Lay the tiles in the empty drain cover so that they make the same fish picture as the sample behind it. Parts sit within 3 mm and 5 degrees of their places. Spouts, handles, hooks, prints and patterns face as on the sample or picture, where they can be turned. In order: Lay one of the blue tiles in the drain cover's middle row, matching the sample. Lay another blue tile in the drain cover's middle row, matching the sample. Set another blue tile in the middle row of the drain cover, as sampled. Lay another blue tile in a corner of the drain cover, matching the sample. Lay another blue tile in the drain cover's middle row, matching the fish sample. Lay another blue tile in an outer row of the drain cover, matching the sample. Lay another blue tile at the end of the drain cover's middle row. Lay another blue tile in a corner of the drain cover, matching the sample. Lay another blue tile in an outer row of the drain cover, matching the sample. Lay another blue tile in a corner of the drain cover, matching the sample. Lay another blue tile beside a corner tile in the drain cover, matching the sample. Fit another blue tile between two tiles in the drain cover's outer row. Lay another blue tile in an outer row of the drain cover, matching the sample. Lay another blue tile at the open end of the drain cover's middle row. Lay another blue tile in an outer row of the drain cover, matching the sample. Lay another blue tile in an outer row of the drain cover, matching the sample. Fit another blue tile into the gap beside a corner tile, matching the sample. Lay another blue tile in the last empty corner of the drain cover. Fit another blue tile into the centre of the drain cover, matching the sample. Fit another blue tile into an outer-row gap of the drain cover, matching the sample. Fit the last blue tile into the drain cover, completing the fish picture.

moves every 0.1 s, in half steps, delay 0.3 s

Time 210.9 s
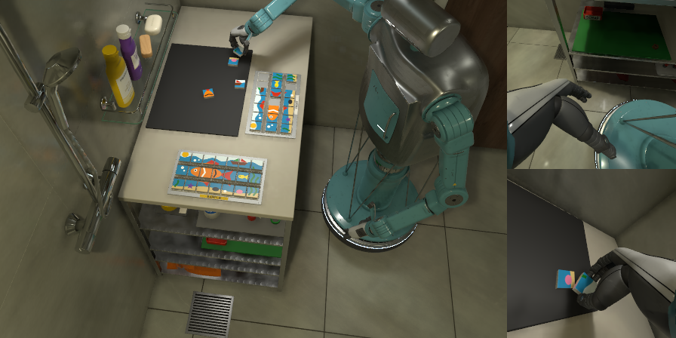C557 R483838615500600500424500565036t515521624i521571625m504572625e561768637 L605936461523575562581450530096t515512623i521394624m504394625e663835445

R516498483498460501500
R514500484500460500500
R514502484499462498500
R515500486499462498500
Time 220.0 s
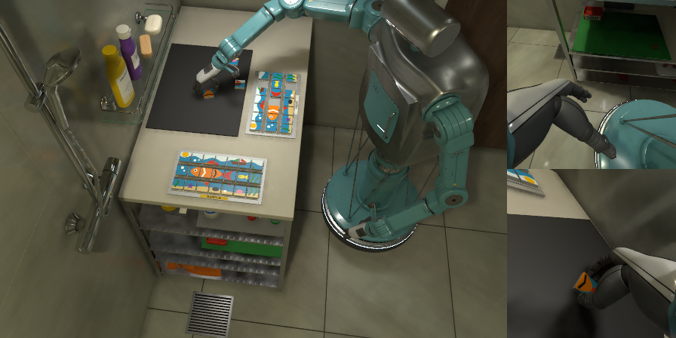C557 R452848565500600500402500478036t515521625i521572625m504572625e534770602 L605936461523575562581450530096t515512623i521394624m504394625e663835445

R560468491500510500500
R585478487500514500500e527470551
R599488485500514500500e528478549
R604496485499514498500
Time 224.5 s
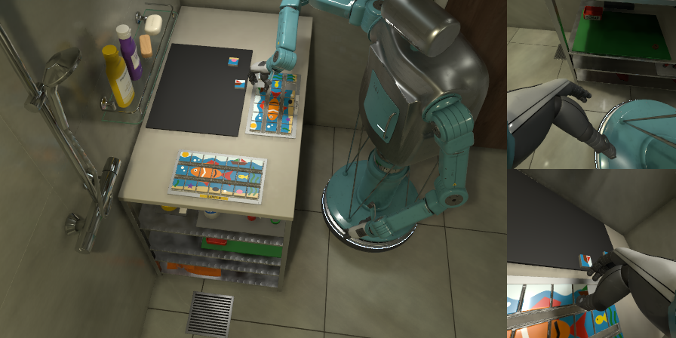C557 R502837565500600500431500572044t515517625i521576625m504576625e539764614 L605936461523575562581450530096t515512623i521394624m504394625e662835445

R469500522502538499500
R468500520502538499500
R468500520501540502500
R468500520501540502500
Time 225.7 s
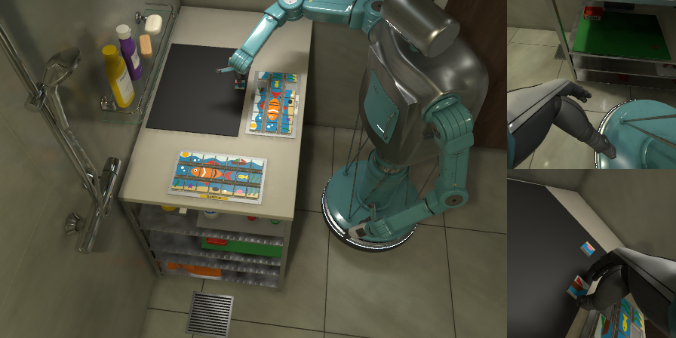C557 R484842577500600500506500600044t515517625i521576625m504576625e532770599 L605936461523575562581450530096t515512623i521394624m504394625e663835445

hold
R500510500t500498500i500502500m500502500
R498520501
R498526501m500502500
R500522500
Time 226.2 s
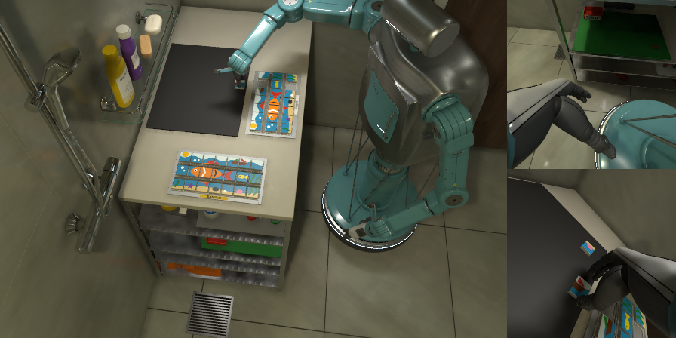C557 R484843578500600500507500600044t515517625i521576625m504576625e532770598 L605936461523575562581450530096t515512623i521394624m504394625e663835445

hold
R500504500
hold
hold
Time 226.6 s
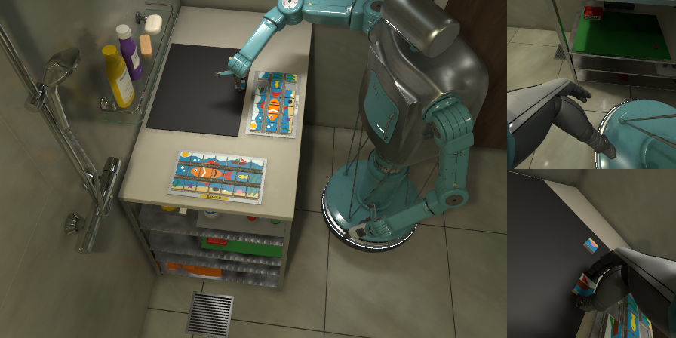C557 R483847578500600500507500600048t515515625i521578625m504578625e532773597 L605936461523575562581450530096t515512623i521394624m504394625e663835445

hold
Rt500506500i500494500m500495500
Ri500490500m500490500
R500502500t500506500i500495500m500495500
Rt500505500i500495500m500495500
Rt501504499i500499500m500501500
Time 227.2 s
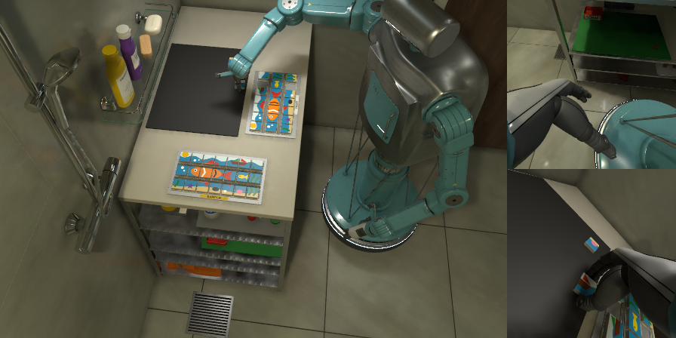C557 R484848578500600500507500600043t515517625i521575625m504576625e532773597 L605936461523575562581450530096t515512623i521394624m504394625e663835445

Rt501508498i500496499m500499499
Rt501512498i500494499m500498499
Rm500497499
R500500500i500493498m500496499
R500498500
R500488500
R500470500
R502464499500492500500
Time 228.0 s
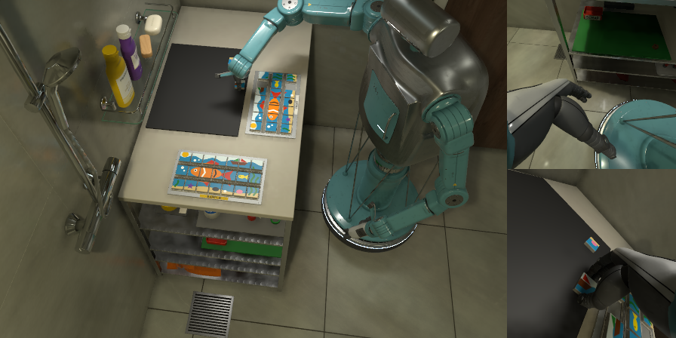C557 R484848578500600500507500600036t515521625i521571625m504572625e532773597 L605936461523575562581450530096t515512623i521394624m504394625e663835445

R507470501499480498500
R512478503500470500500
R518486500500464500500
R520492499500460500500e515482535
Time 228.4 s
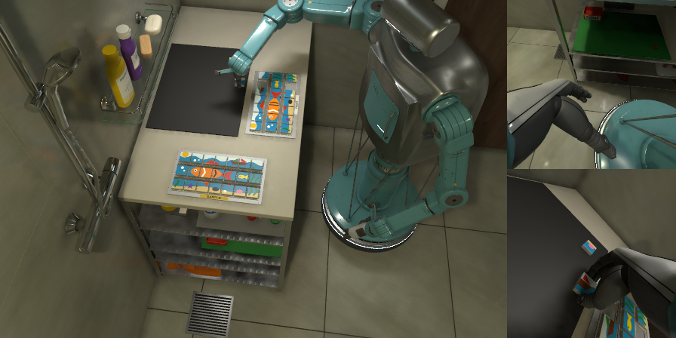C557 R484843578500600500505500600036t515521625i522571625m504572625e532771599 L605936461523575562581450530096t515512623i521394624m504394625e663835445

R522498500499460498500
R523500502499462498500
R521502503500462500500
R521500501500462500500
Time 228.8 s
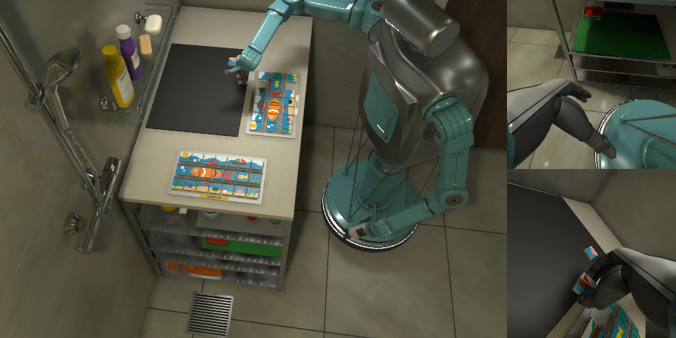C557 R487840578500600500480500598036t515521625i522571625m504572625e535767606 L605936461523575562581450530096t515512623i521394624m504394625e663835445

R522498500500462500500
R522498500500462500500
R521500501500462500500
R521500501500462500500
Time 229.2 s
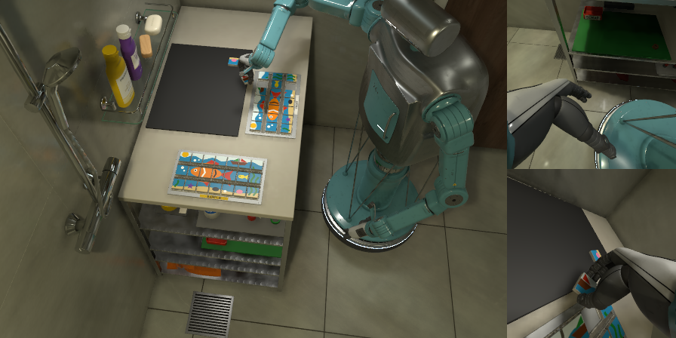C557 R492840578500600500453500588036t515521625i522571625m504572625e539766614 L605936461523575562581450530096t515512623i521394624m504394625e663835445

R521500501500462500500e528494535
R522500500499462498500e527490532
R522500500499462498500
R521500501500462500500
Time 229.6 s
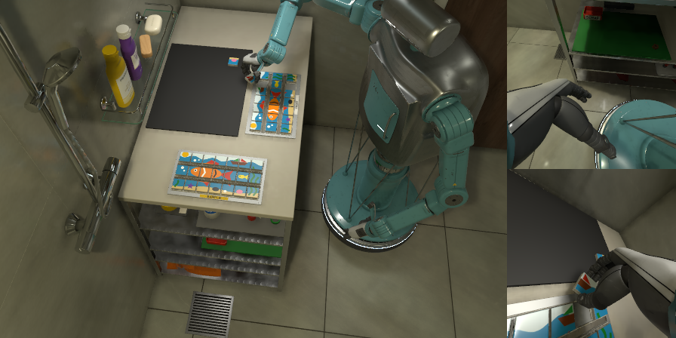C557 R496840578500600500431500572036t515521625i522571625m504572625e544766621 L605936461523575562581450530096t515512623i521394624m504394625e663835445

R521500501498462501500
R522502500498462501500
R522504500500462500500
R519510502500462500500
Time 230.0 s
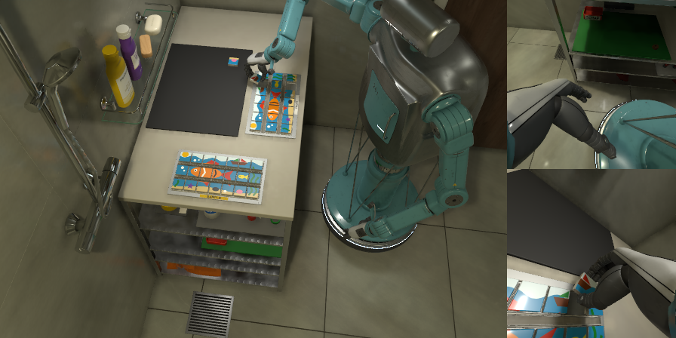C557 R501840578500600500413500550036t515521625i522571625m504572625e550765628 L605936461523575562581450530096t515512623i521394624m504394625e663835445

R514518502500464500500
R510516502500474500500
R504508500
hold
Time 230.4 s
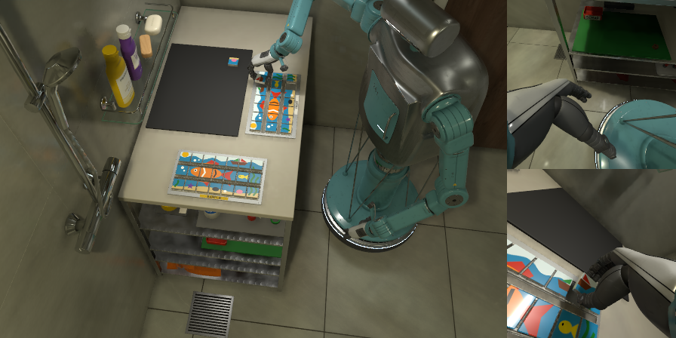C557 R505841578500600500403500524036t515521625i522571625m504572625e558766635 L605936461523575562581450530096t515512623i521394624m504394625e663835445

hold
R500512500
R499522498
R499526498
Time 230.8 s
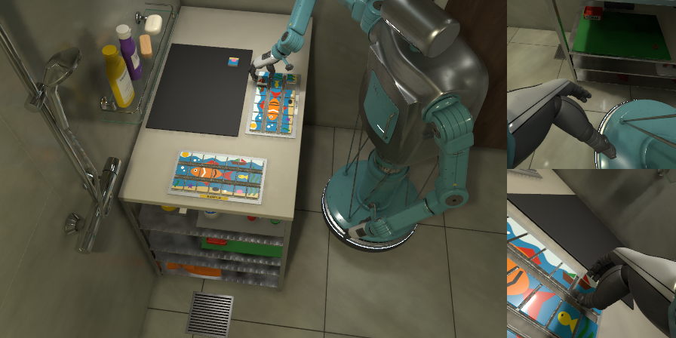C557 R506843579500600500401500512036t515521625i522571625m504572625e561767637 L605936461523575562581450530096t515512623i521394624m504394625e663835445

R500522500500500500500
hold
R500504500
hold
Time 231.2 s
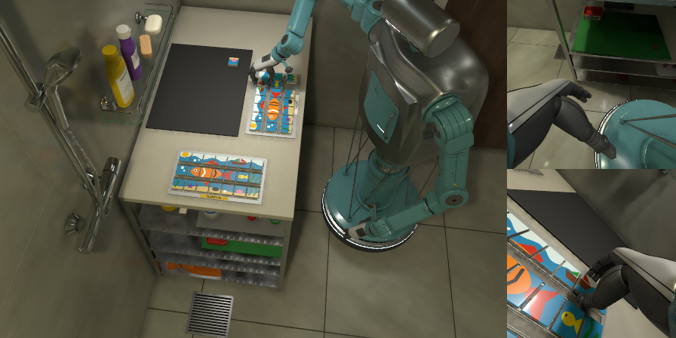C557 R506846578500600500401500512036t515521625i522571625m504572625e560767636 L605936461523575562581450530096t515512623i521394624m504394625e663835445

hold
Rt500508499i499495500m500497500
R502504499t500503500i500498500m500499500
R502502499t500499500i500501500m500501500
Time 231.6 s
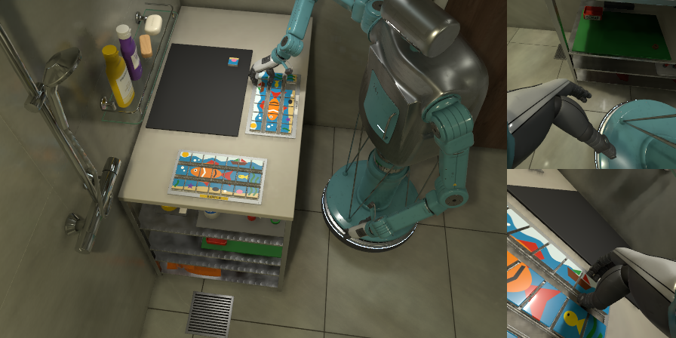C557 R506848578500600500401500512036t515521625i522571625m504572625e559768635 L605936461523575562581450530096t515512623i521394624m504394625e663835445

R500498500t500499500m500501500
R500480500t500498500i500502500m500502500
R498460501500502500500t500498500i500502500m500503500
R495452507500514500500t500497500i500502500
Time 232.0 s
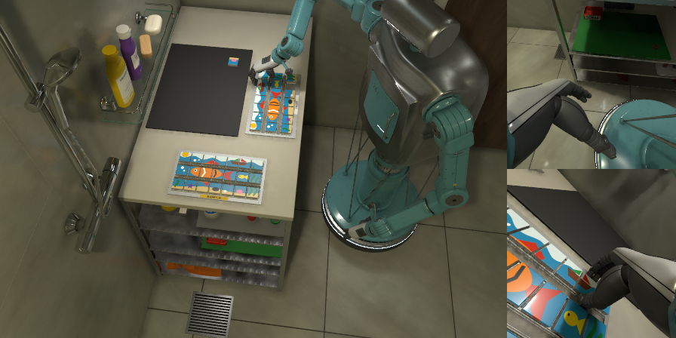C557 R506848578500600500401500512037t515520625i521572625m504573625e559768635 L605936461523575562581450530096t515512623i521394624m504394625e663835445

R486460513500528500500t500498500
R478472519500536500500i500501500e483486488
R473482527500538500500i500501500
R470490530500540500500
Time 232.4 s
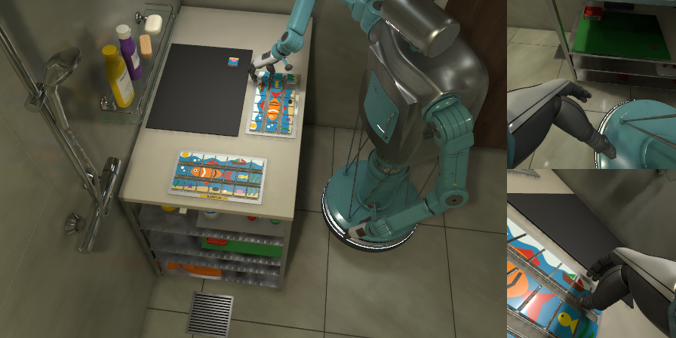C557 R506842579500600500401500516042t515518625i521574625m504576625e561767637 L605936461523575562581450530096t515512623i521394624m504394625e663835445

R472498529500540500500
R472502529500540500500t500501499
R472500529500540500500
R470500530502540499500
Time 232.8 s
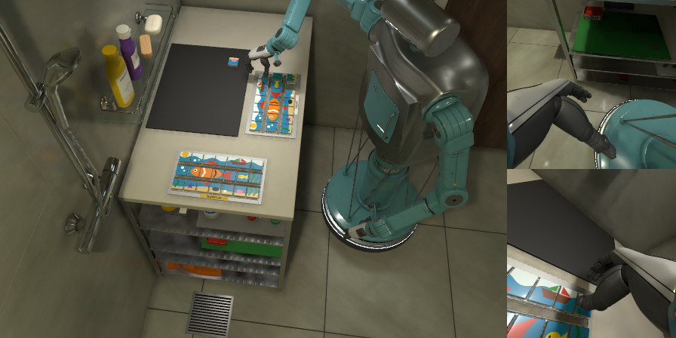C557 R501837584500600500409500542044t515517625i522576625m504576625e558764634 L605936461523575562581450530096t515512623i521394624m504394625e663835445

R470500530502542499500
R472500529501542502500
R472500529501540502500e474494475
R472500529500540500500
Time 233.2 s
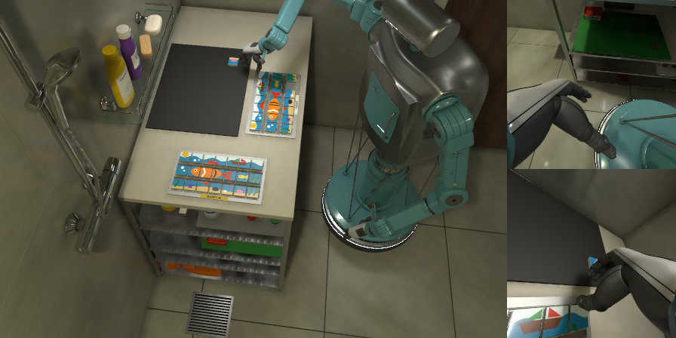C557 R495837590500600500426501567043t515518624i522576625m504576625e553764631 L605936461523575562581450530096t515512623i521394624m504394625e663835445

R472498529500540500500
R472500529500540500500
R472500529502540499500
R472500529502540499500
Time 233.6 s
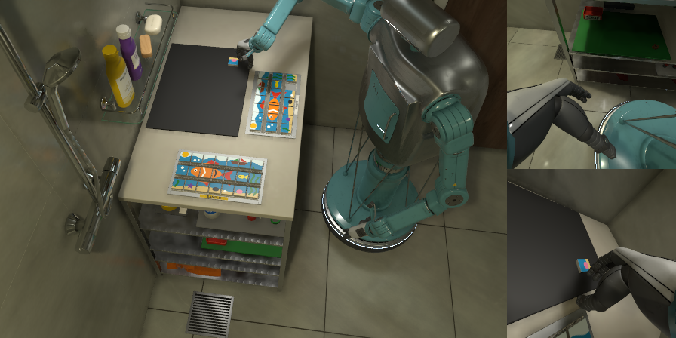C557 R489837597500600500449500586043t515518624i522576625m504576625e548764626 L605936461523575562581450530096t515512623i521394624m504394625e663835445

R471500527501540502500
R472504529501540502500
R472510529500538500500
R477522525500538500500
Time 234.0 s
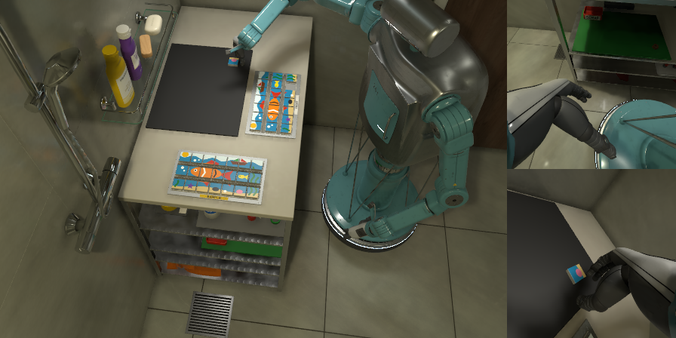C557 R483837603500600500477500597043t515518624i522576625m504576625e543765620 L605936461523575562581450530096t515512623i521394624m504394625e663835445

R482532518500534500500
R491524509500520500500
R497508504
hold
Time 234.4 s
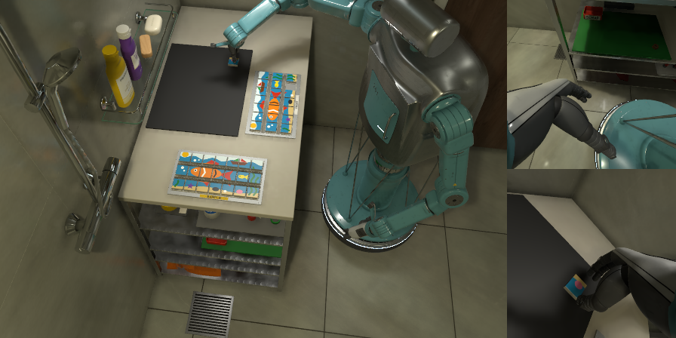C557 R477840609500600500505500600043t515518624i522576625m504576625e538768613 L605936461523575562581450530096t515512623i521394624m504394625e663835445

hold
hold
R500512500t500498500i500503500m500502500
R500522500501498502500
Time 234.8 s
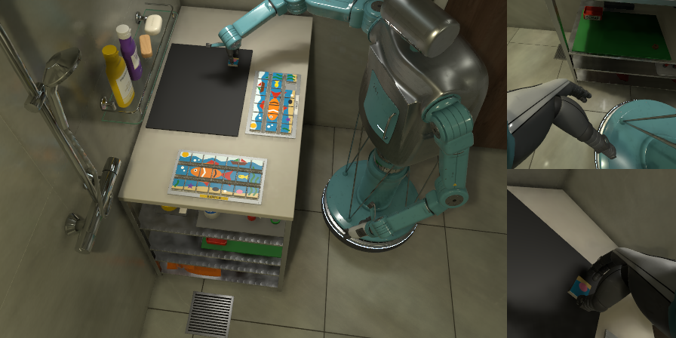C557 R476842610500600499514501599043t515518624i522576625m504576625e537770609 L605936461523575562581450530096t515512623i521394624m504394625e663835445

R500526500e496506491
R498522501
R500512500500500500500
hold
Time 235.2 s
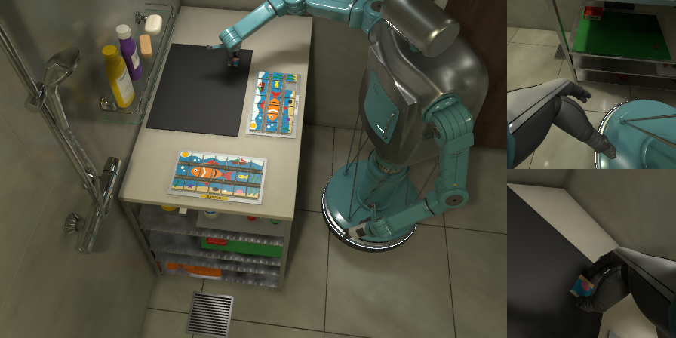C557 R476846610500600500513500599047t515516624i522578625m504578625e536771609 L605936461523575562581450530096t515512623i521394624m504394625e663835445

hold
hold
Rt500503500i500497500m500498500
Rt500505500i500492500m500495500
R498502501i500490500
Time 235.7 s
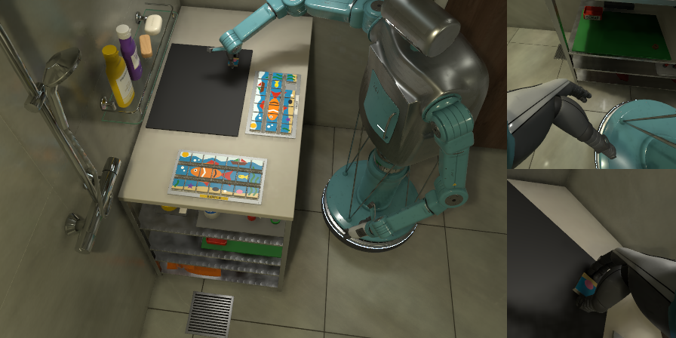C557 R476848610500600500513500599047t515516624i522578625m504578625e536772608 L605936461523575562581450530096t515512623i521394624m504394625e662835445

Rt500504500i500495500m500495500
Rt500498500i500501500m500495500
Rm500495500
Rt501503500i499496499m501500500
Rt501509499i499493499
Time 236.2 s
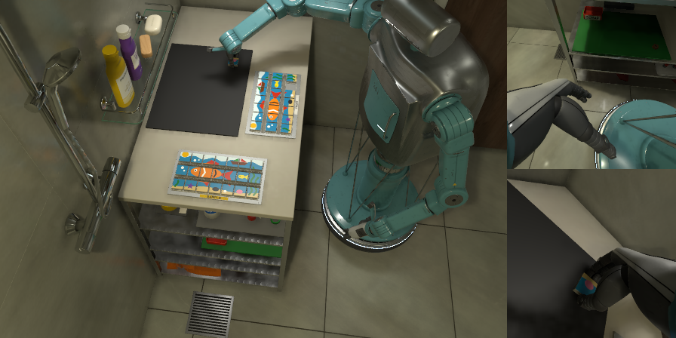C557 R476848610500600500513500599038t515519624i522572626m504573625e536772607 L605936461523575562581450530096t515512623i521394624m504394625e662835445

Rt501513498i499492498m500500499
R500498500t501510499i500493499m500498499
R500494500t501510499m500497499
R500480500i500492499
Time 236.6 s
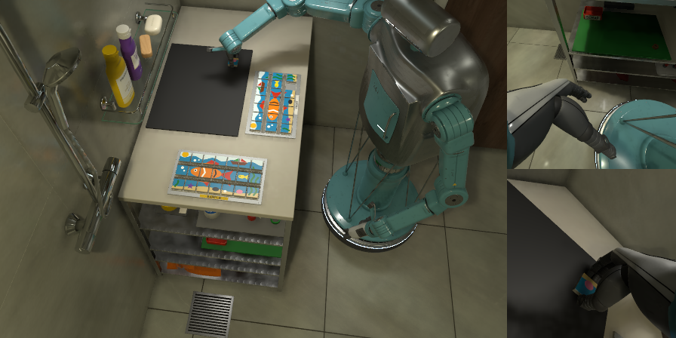C557 R476848610500600500513500599037t515519624i521571625m504572625e536772607 L605936461523575562581450530096t515512623i521394624m504394625e663835445

R502464499500498500500
R505458497500486500500
R509462496500472500500
R513472494500464500500
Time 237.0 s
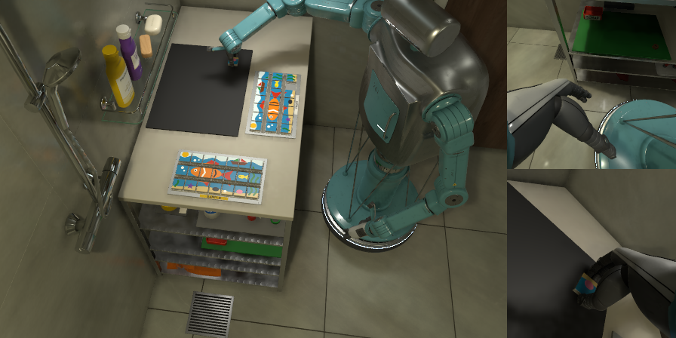C557 R476846610500600500513500599036t515520624i521571625m504572625e536771608 L605936461523575562581450530096t515512623i521394624m504394625e663835445

R515484490500460500500
R517492489499460498500
R519498489499460498500
R519500489500460500500
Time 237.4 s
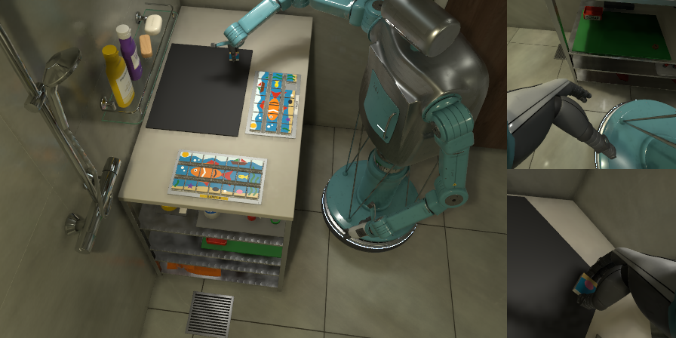C557 R477839609499600500496500600036t515520624i521571625m504572625e540766615 L605936461523575562581450530096t515512623i521394624m504394625e663835445

R517500489500460500500e527490532
R517500489500460500500
R519500489500460500500
R520500490500460500500
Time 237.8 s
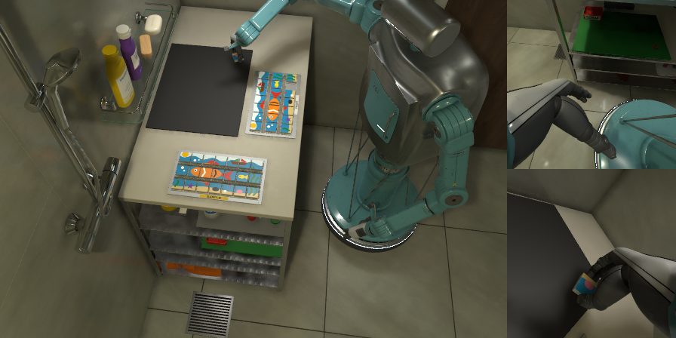C557 R481838607500600500467500594036t515520624i521571625m504572625e546765623 L605936461523575562581450530096t515512623i521394624m504394625e662835445

R518500491500460500500
R517500489497460499500
R517500489497460499500
R517498489500460500500
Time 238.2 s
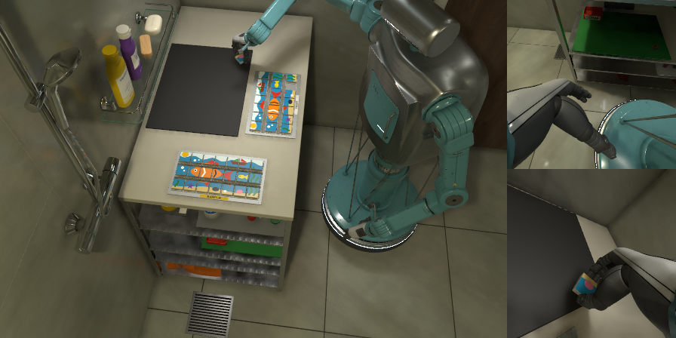C557 R485838604500600500441500581036t515520624i521571625m504572625e552764630 L605936461523575562581450530096t515512623i521394624m504394625e663835445

R517500489500458500500
R517500489500458500500
R519500489500460500500
R519500489500460500500
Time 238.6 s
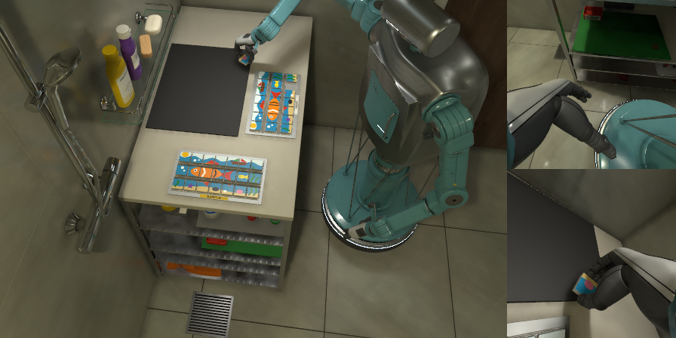C557 R489838602500600500420500560036t515520624i521571625m504572625e559765635 L605936461523575562581450530096t515512623i521394624m504394625e663835445

R518500491498460501500
R518500491498460501500
R520500490500460500500
R519500489499460498500
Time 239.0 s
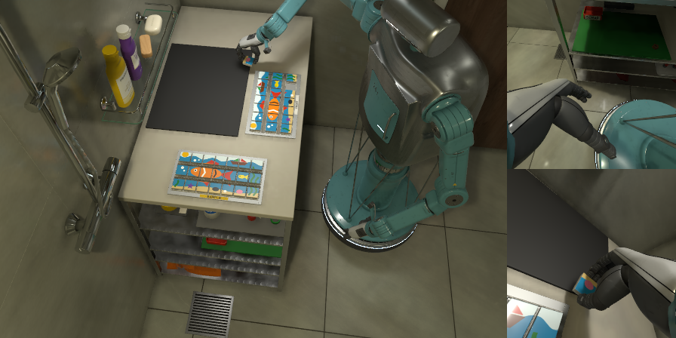C557 R493838600500600500406500533036t515520624i521571625m504572625e566766640 L605936461523575562581450530096t515512623i521394624m504394625e663835445

R517500489499460498500
R517500489500460500500
R517500489500460500500
R517500489500460500500
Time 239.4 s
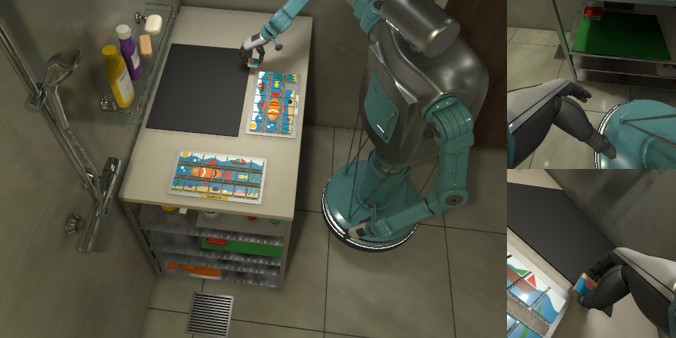C557 R497838598500600500400500504036t515520624i521571625m504572625e573767643 L605936461523575562581450530096t515512623i521394624m504394625e663835445

R518500491500460500500
R520500490500458500500
R517500489500458500500
R517500489500460500500
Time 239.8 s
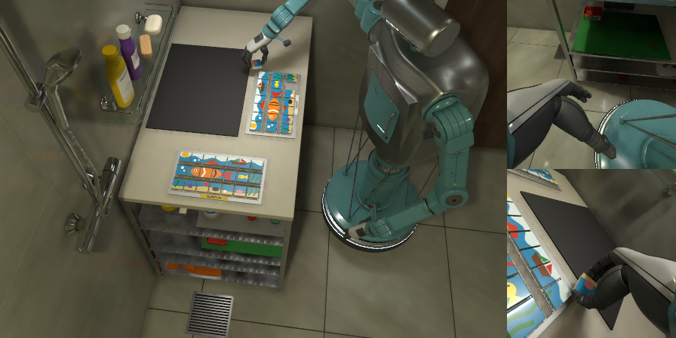C557 R500838595500600500403500475036t515520624i521571625m504572625e578767645 L605936461523575562581450530096t515512623i521394624m504394625e663835445

R517500489500460500500
R518500491500458500500e504504498
R517500489500458500500e499504498
R519500489500458500500e497502499
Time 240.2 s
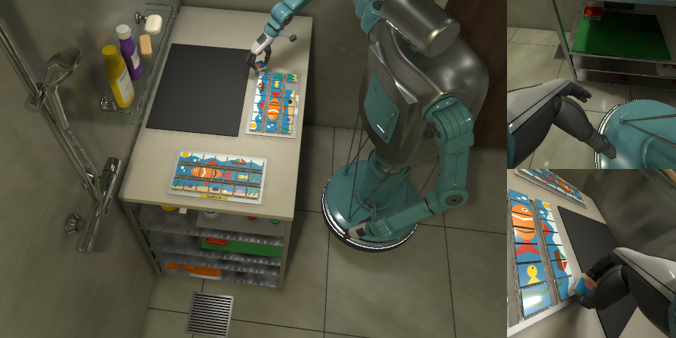C557 R504838593500600500415500448036t515520624i521571625m504572625e580767646 L605936461523575562581450530096t515512623i521394624m504394625e663835445

R519500489500458500500e496502495
R519500489500458500500
R517498489500460500500
R519500489500460500500
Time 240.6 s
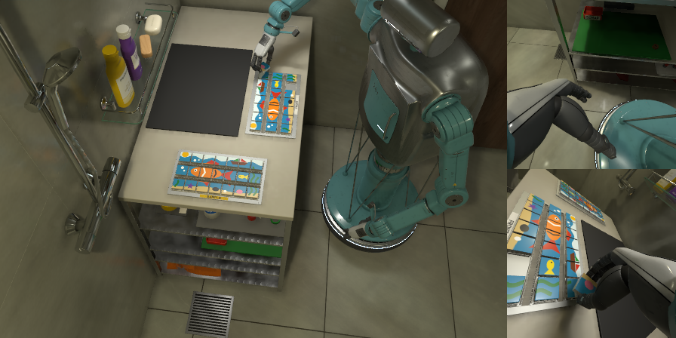C557 R508838591500600500434500425036t515520624i521571625m504572625e580767646 L605936461523575562581450530096t515512623i521394624m504394625e663835445

R517500489500458500500
R518500491500458500500
R517500489500460500500
R519500489502460499500
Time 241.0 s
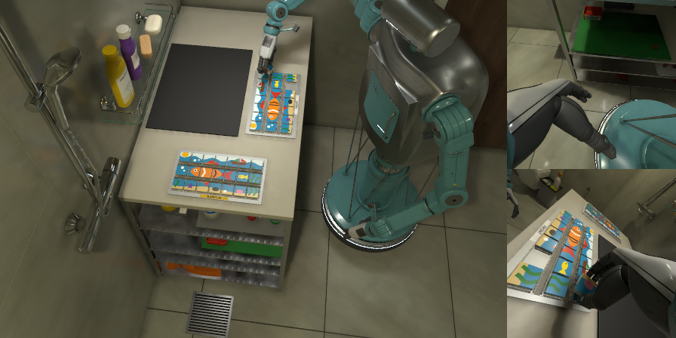C557 R512838589500600500459500409036t515520624i521571625m504572625e578767645 L605936461523575562581450530096t515512623i521394624m504394625e663835445

R519500489502460499500
R518500491500460500500
R517500489500458500500
R517500489500458500500
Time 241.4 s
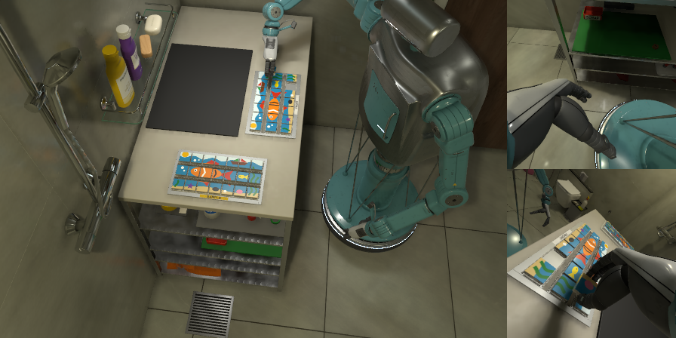C557 R516838586500600500487500401036t515520624i521571625m504572625e574766644 L605936461523575562581450530096t515512623i521394624m504394625e663835445

R517500489499460498500t501510498m499498500
R518500491499460498500
R517500489502460499500
R519500489502460499500
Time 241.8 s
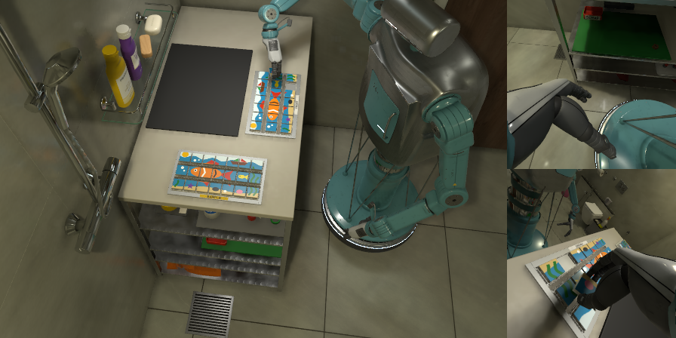C557 R519838584500600500518500402036t515520624i521571625m504572625e569766641 L605936461523575562581450530096t515512623i521394624m504394625e663835445

R519500489500460500500
R517500489500460500500
R517500489500460500500e471490481
R519500489500460500500
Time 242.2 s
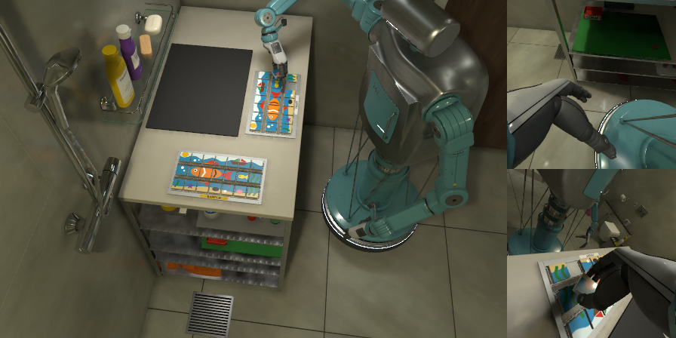C557 R523838582500600500545500411036t515520624i521571626m503572625e564765638 L605936461523575562581450530096t515512623i521394624m504394625e663835445

R519498489500460500500
R520500490500460500500
R518500491500460500500
R517500489500458500500
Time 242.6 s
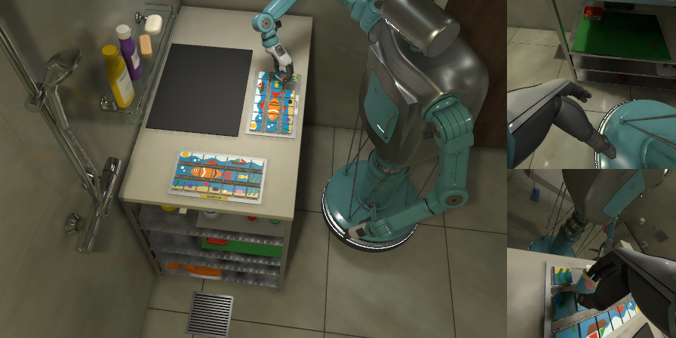C557 R527838580500600500570500428036t515520624i521571626m503572625e559764635 L605936461523575562581450530096t515512623i521394624m504394625e663835445

R517500489500458500500
R517504489502460499500
R517510489502460499500
R515522490500462500500
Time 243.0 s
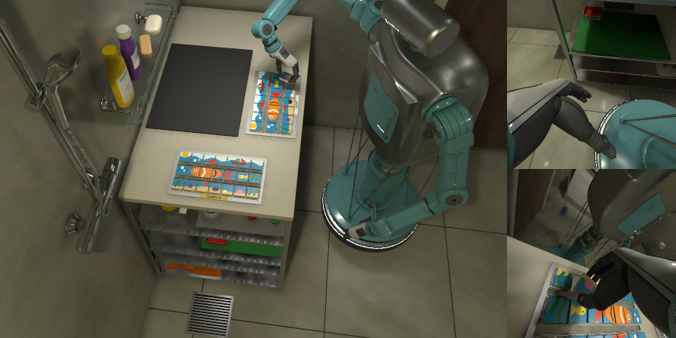C557 R531838578500600500588500452036t515520624i521571626m503572625e554764631 L605936461523575562581450530096t515512623i521394624m504394625e663835445

R512530492500468500500
R507522496500480500500e486500485
R502508499
hold
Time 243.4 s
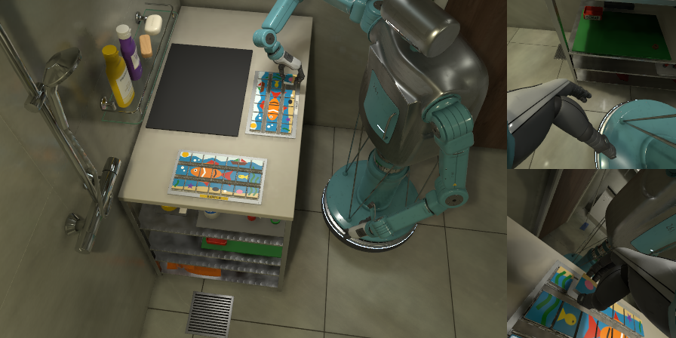C557 R534840576500600500598500479036t515520624i521571626m503572625e549764627 L605936461523575562581450530096t515512623i521394624m504394625e663835445

hold
hold
R501510502
R501520502
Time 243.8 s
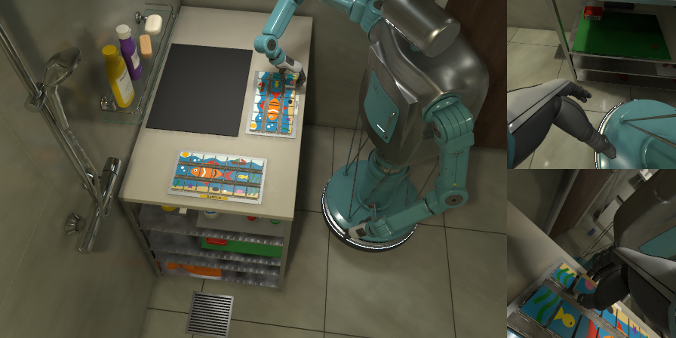C557 R535843575500600500599500488036t515520624i521571626m503572625e547764625 L605936461523575562581450530096t515512623i521394624m504394625e663835445

R501526502
R502522499
R502512499
R500504500
hold
